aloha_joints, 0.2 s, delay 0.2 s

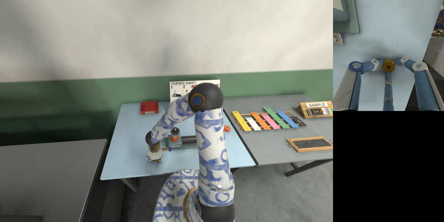R joints -5 35 41 133 -51 29 -70, 307 221 14, 0 0 -100, -93 37 0, 30, tips 0 -22 146, 20 12 146, -20 11 146. Torso joints 537. Base. Camera 21 152 744, 70 1 -71, 1 -100 0
[-0.090, 0.615, 0.723, 2.316, -0.885, 0.512, -1.227, 0.21, 0.000, -0.022, 0.146, 0.020, 0.012, 0.146, -0.020, 0.011, 0.146, 0.537, 0.000, 0.000, 0.000]

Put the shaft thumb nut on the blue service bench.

[-0.025, 0.569, 0.801, 2.316, -0.806, 0.560, -1.291, 0.23, 0.000, -0.025, 0.146, 0.021, 0.012, 0.146, -0.021, 0.012, 0.146, 0.537, 0.000, 0.000, 0.000]
